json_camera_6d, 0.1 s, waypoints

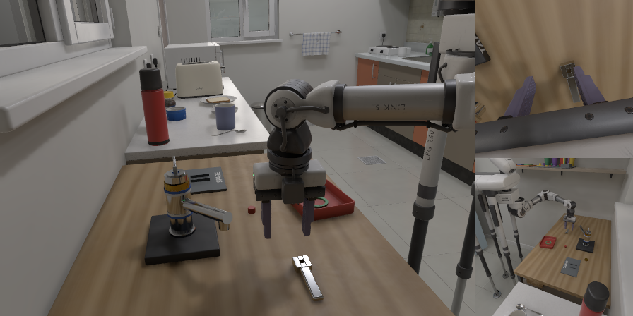R 86 124 623, 3 91 41, 100 -6 5, 58. Base. Camera 413, -5 -93 -35
{"arm": {"position": [0.086, 0.124, 0.623], "rotation": [-0.071, -0.407, 0.911, 0.997, -0.057, 0.052], "gripper": 0.058}, "base": [0.000, 0.000, 0.000]}

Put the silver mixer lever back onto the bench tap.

{"arm": {"position": [0.110, 0.147, 0.620], "rotation": [-0.141, -0.405, 0.904, 0.989, -0.088, 0.115], "gripper": 0.058}, "base": [0.000, 0.000, 0.000]}
